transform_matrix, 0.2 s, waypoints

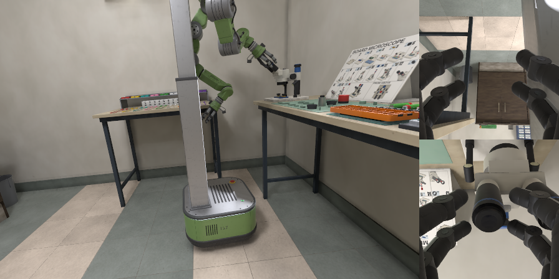R 433 91 1056, 72 -4 -69, 6 100 1, 38, tips 18 -27 146, 18 27 147, -18 27 147, -18 -27 147. L -12 205 732, -67 8 -74, -11 -99 0, 50, tips 18 33 147, 18 -33 147, -18 -33 147, -18 33 147. Base. Camera -150 -1167 943, 11 96 -26, 99 -14 -8
right matrix: -0.692 0.060 0.720 0.433 0.046 0.998 -0.039 0.091 -0.721 0.006 -0.693 1.056; gripper: 0.038; thumb: 0.018 -0.027 0.146; index: 0.018 0.027 0.147; middle: -0.018 0.027 0.147; ring: -0.018 -0.027 0.147
left matrix: 0.736 -0.108 -0.668 -0.012 -0.078 -0.994 0.075 0.205 -0.673 -0.004 -0.740 0.732; gripper: 0.050; thumb: 0.018 0.033 0.147; index: 0.018 -0.033 0.147; middle: -0.018 -0.033 0.147; ring: -0.018 0.033 0.147
base: 0.000 0.000 0.000

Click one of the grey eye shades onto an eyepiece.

right matrix: -0.692 0.060 0.720 0.422 0.046 0.998 -0.039 0.092 -0.721 0.006 -0.693 1.067; thumb: 0.019 -0.027 0.147; ring: -0.018 -0.028 0.147
base: 0.001 0.000 0.000
